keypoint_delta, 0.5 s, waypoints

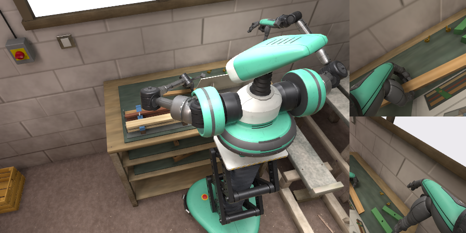R 437 790 1257, -30 95 8, -58 -25 78, 96, tips 15 -12 123, 24 105 124, 6 106 125, -10 40 66, -21 39 60. L 70 1114 1180, 23 97 4, 15 1 -99, 24, tips 15 -27 124, 23 -66 126, 6 -67 125, -10 -40 60, -21 -40 54. Base. Camera 1141, -3 76 65, 100 4 0

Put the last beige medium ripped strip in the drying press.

R500500500t500500500i499500500r500500500l500500500 L490487498498500515503500485t502483495i499513496m500505498r500499497l500499497 B500500500
